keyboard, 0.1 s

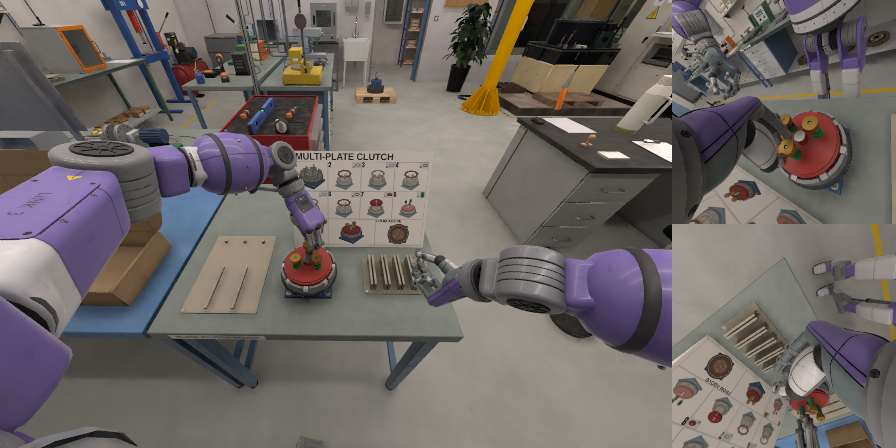R 185 416 291, -38 33 87, -3 93 -36, 14, tips 14 23 124, 24 50 125, 7 52 125, -10 43 56. L -75 455 390, 1 100 0, -69 1 73, 13, tips 4 -34 122, 23 -63 125, 6 -62 124, -10 -43 55. Base. Head 14 45. Camera 1437, 0 70 71, 100 0 0

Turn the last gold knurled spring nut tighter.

L> d1 e3 x13 thumb 2 2 2 index 0 1 -1 middle 1 -1 0
